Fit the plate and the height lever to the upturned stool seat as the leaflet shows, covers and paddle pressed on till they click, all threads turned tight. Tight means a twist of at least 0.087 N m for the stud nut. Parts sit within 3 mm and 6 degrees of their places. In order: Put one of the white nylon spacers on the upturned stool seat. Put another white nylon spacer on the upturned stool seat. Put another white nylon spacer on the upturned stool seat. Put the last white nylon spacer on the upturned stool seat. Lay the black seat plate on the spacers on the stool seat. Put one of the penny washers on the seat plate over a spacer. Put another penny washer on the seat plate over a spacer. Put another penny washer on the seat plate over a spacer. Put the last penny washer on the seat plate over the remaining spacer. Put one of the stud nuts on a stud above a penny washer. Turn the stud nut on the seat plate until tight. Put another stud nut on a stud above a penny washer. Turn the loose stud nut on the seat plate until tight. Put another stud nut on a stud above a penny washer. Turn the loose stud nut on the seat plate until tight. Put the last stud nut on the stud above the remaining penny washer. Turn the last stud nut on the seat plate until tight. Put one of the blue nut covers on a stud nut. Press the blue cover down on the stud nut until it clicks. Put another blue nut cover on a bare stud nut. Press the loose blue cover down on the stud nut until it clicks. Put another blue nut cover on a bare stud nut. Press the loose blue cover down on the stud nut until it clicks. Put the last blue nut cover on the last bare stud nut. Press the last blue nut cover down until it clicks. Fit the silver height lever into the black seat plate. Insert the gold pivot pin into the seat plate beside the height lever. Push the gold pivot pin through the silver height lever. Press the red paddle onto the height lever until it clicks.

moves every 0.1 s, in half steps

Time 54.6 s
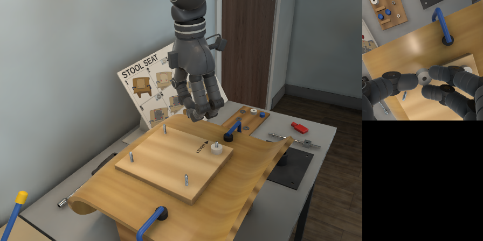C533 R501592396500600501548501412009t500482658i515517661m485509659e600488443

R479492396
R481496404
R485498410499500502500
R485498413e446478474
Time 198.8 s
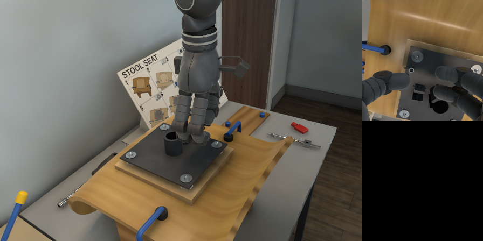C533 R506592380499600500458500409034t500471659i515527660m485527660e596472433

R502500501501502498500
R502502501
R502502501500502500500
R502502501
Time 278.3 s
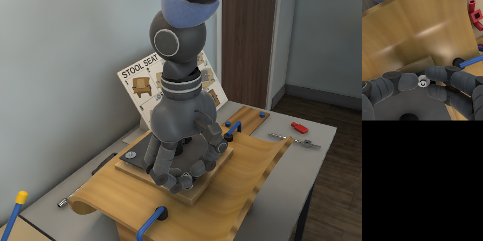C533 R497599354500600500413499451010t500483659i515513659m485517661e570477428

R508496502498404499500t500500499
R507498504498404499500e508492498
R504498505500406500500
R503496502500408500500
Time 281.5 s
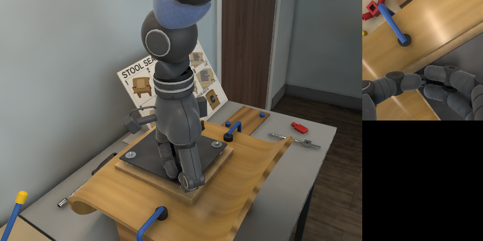C533 R495599355500600500467500594002t500487658i515511660m485513660e571460415

Rt500504500i500495500m500499500
Rt500500499i500500499m500499499
Rt500501498i500500499m500498498
Rt500503497i500499498m500495497
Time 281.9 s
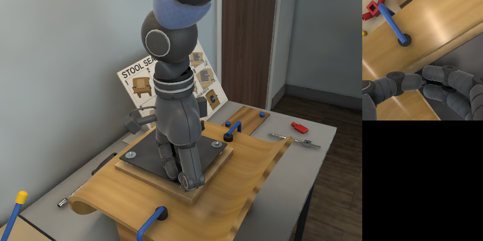C533 R495599355500600500467500594001t500488658i515509659m485512660e571460415

R503496499500504500500t500502498i500499499m500497498
R502496501502524501500t500502499i500499500m500497499
R501496503502550501500
R502496504500574500500
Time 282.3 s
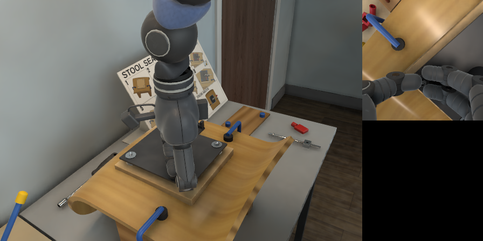C533 R495599355500600501485499599000t500487658i515508659m485512660e571461415

R501496505500590500500t500503498m500496498e498516515
R503496506502598501500t500504498i500499500
R504496505502598501500
R506496506502596501500t500505497i500498499m500496497
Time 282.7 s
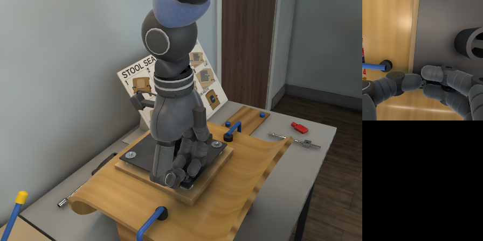C533 R495599357500600500560500580000t500487658i515507659m485511661e572464419

R507496504502598501500t500506497m500495497
R507496504502598501500
R510496503500598500500
R510496503500596500500
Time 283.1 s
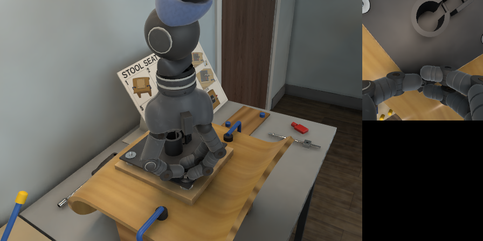C533 R496599357500600500598500520000t500488658i515506658m485511661e572468423

R511496502501598498500
R512496500503598499500
R510496499502596501500
R511496497500594500500e502516513
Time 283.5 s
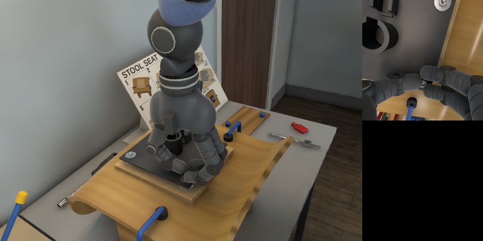C533 R497599357500600500586500449000t500488658i515506658m485512661e573472425

R511496497500594500500
R509496496500592500500
R508496493500594500500
R508496493500592500500
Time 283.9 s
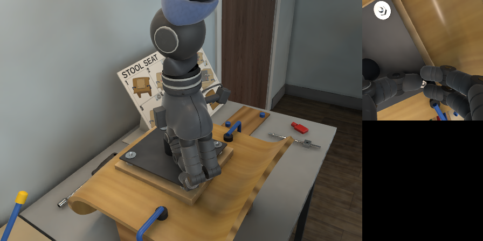C533 R498599357500600499542499409000t500488658i515506658m485512661e573475427

R507496492502594501500
R505496491500594500500
R503496490500594500500
R502496492500594500500i500499500m500493496
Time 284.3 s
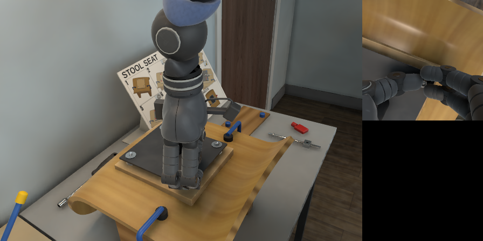C533 R498599356500600499465499406000t500489658i515506658m485512661e572477429

R501496491500592500500
R500496493500594500500
R500496493502594501500
R497496494502596501500
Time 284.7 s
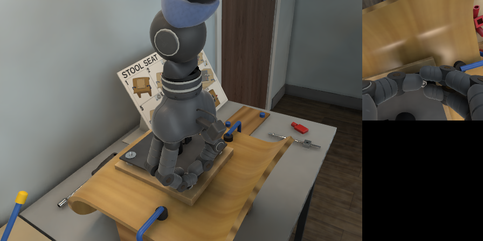C533 R498599354500600500413500451000t500489658i515505658m485512661e570479429

R496496495500598500500
R495496497499598502500
R495496497502594501500
R497496498502566501500
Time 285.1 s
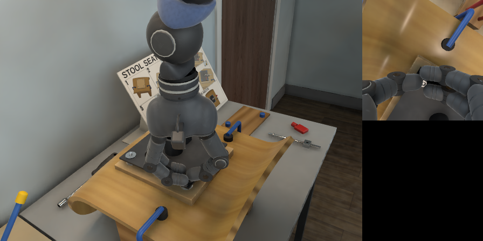C533 R496599354500600500401500512000t500489658i515505658m485512661e568481430

hold
R500496500499504502500
hold
Rt500504498m500494497
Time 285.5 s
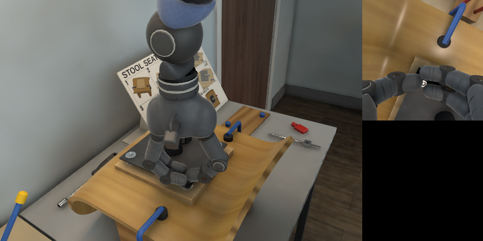C533 R496599354500600499403500524000t500488658i515505658m485512661e568482430

R501496498500494500500t500502499m500497499
R501496498500488500500t500499500i500501500m500501500
R503496499500470500500t500498500i500502500m500502500
R505496499500450500500t500497500i500504500m500504500
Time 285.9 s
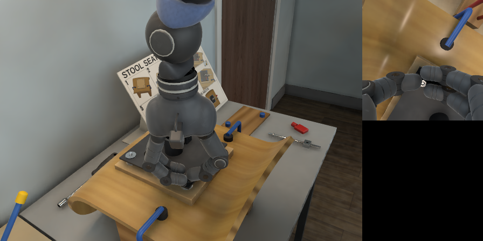C533 R496599354500600499400500508000t500487659i515506658m485513661e568482430

R507496500500428500500t500496500i500505500m500505500
R509498501500412500500t500496500i500507501m500503500
R509498501500406500500i500507502
R509498501500404500500m500500499
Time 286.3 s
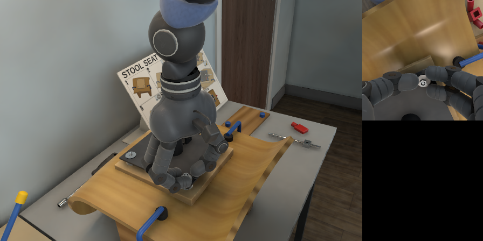C533 R497599354500600500411500454009t500483659i515513659m485517661e569480429

R508496502500404500500
R505496503498406499500e511494502
R505496503498406499500
R504496505500406500500
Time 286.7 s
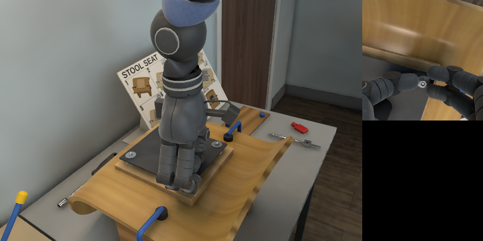C533 R498599355501600499471499404011t500483659i515515660m485516660e571478429

R504496505500406500500
R502498504500406500500
R500498504500408500500
R500496504500406500500
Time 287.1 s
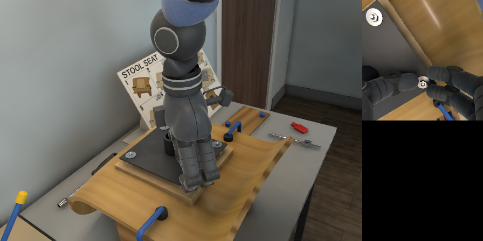C533 R498599357501600500539500408011t500483659i515515660m485516660e572475427

R501496503498406499500
R499496502498406499500
R496498502499406502500e502488492
R496498502499406502500
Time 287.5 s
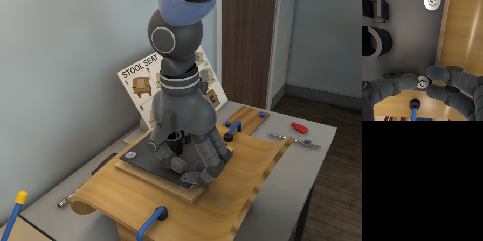C533 R497600358501600500589499455011t500483659i515515660m485516660e572472425

R497496501500406500500
R497496498500404500500
R495496497500404500500
R497498498500402500500
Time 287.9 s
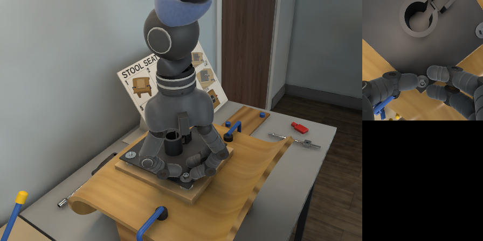C533 R496599358501600501597499525011t500483659i515515660m485516660e572468422

R498498496498402499500
R499496495497402501500
R500496493499402502500
R500496493500402500500
